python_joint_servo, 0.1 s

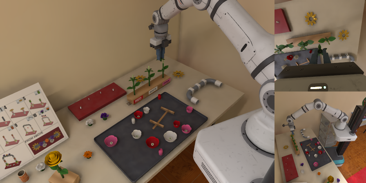R joints -3 60 66 0 54 -13, 748 35 927, 0 0 -100, 27 -96 0, 16. Torso joints 596. Base. Camera -202 500 1553, 73 -24 -63, -36 -93 -6
arm.servo_j([-0.050, 1.044, 1.146, 0.004, 0.948, -0.224])
arm.gripper.move(0.016)
torso.move(0.596)
base.move(0.000, 0.000, 0.000)

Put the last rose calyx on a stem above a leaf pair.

arm.servo_j([-0.021, 1.136, 0.955, -0.009, 1.042, -0.312])
arm.gripper.move(0.014)
